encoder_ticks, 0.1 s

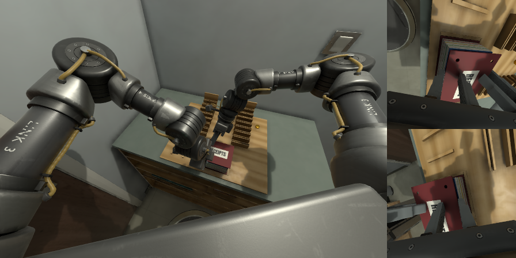R joints 95 38 -107 111 -59 16 108, 444 -167 102, -21 36 -91, 80 -47 -37, 28. L joints 102 -12 -112 117 -54 -22 -88, 365 -116 99, 21 -35 -91, 80 -47 36, 28. Torso joints 802. Base. Camera 125 -14 612, 62 -11 -78, -18 -98 0
3125,2479,833,3313,1380,2234,3272,28,3207,1908,776,3375,1439,1796,1050,28,802,0,0,2048

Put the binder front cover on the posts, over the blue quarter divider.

3114,2477,831,3309,1385,2230,3270,26,3196,1909,767,3369,1446,1780,1038,26,802,0,0,2048
